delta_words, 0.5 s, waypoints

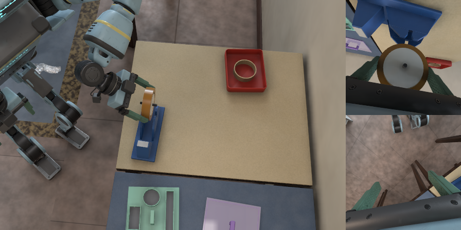R -433 923 402, 0 100 0, 63 0 78, 110. L -73 1012 518, 75 65 -13, 17 0 99, 103. Base. Camera 1159, 1 90 43, 100 -1 0

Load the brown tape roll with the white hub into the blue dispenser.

R right 0 L down 45 tipaway 0 close 9 B500500500
